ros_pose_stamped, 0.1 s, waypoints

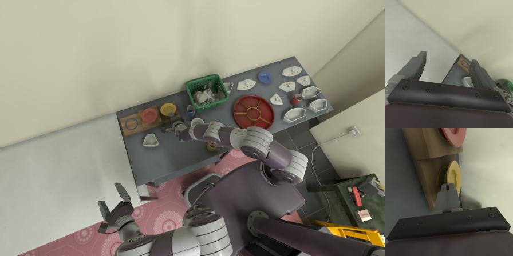R 626 13 56, 85 -9 -52, 52 -5 85, 4. L 342 448 272, 95 13 -28, 22 -92 33, 94. Base. Camera 170 193 1092, 28 -22 -93, -53 -85 4
right_pose: {position: {x: 0.6256, y: 0.0133, z: 0.0556}, orientation: {x: 0.647, y: 0.585, z: 0.327, w: 0.363}}
right_gripper: {position: 0.0036}
left_pose: {position: {x: 0.3424, y: 0.4479, z: 0.2717}, orientation: {x: 0.775, y: 0.192, z: 0.598, w: 0.064}}
left_gripper: {position: 0.0940}
base: {forward: 0.0000, left: 0.0000, turn_left: 0.000}

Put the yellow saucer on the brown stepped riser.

right_pose: {position: {x: 0.6246, y: 0.0133, z: 0.0504}, orientation: {x: 0.648, y: 0.585, z: 0.326, w: 0.361}}
right_gripper: {position: 0.0000}
left_pose: {position: {x: 0.3416, y: 0.4479, z: 0.2720}, orientation: {x: 0.776, y: 0.188, z: 0.598, w: 0.065}}
base: {forward: -0.0001, left: 0.0004, turn_left: 0.000}
